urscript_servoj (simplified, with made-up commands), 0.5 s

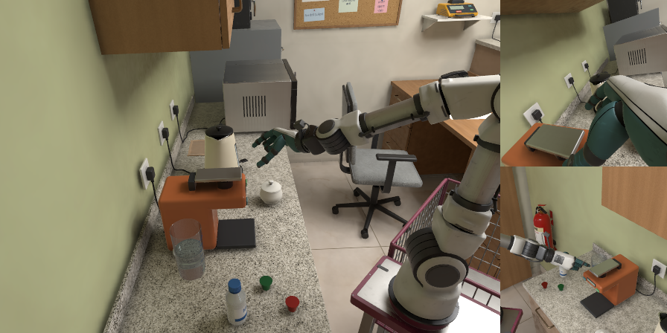R joints 56 -14 -19 133 63 -13 -2, 387 -592 335, 58 -56 -59, -62 -77 12, 57, tips 15 -2 124, 15 96 125, 6 44 74, -10 40 66. Camera 1038 18 812, -61 -61 -50, -69 72 -3
servoj([0.9734, -0.2483, -0.3263, 2.3137, 1.0968, -0.2280, -0.0307])
rq_move(104)
set_thumb([0.015, -0.002, 0.124])
set_index([0.015, 0.096, 0.125])
set_middle([0.006, 0.044, 0.074])
set_ring([-0.010, 0.040, 0.066])

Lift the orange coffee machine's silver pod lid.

servoj([1.0771, -0.1071, -0.2258, 2.1973, 1.9061, -0.2706, -0.7389])
rq_move(103)
set_thumb([0.015, -0.003, 0.124])
set_middle([0.006, 0.044, 0.075])
